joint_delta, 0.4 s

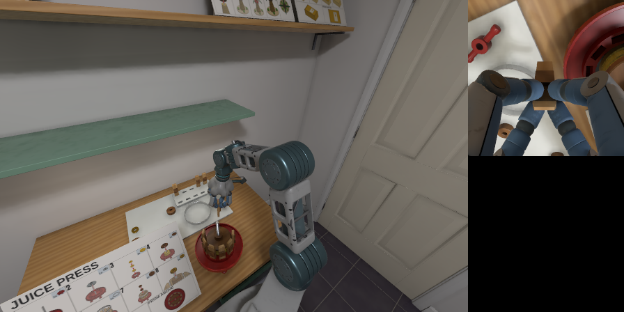R joints 71 -70 14 109 -11 52 -105, 496 -119 167, 10 12 -99, -40 91 7, 14, tips 0 -17 156, 17 0 157, 0 16 157, -16 0 157. Torso joints 589. Base. Camera 14 114 781, 69 -46 -55, -55 -83 0

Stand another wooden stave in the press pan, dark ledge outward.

R567417387633504530313486t500512494i480500488m500481489r519500489 B500500500
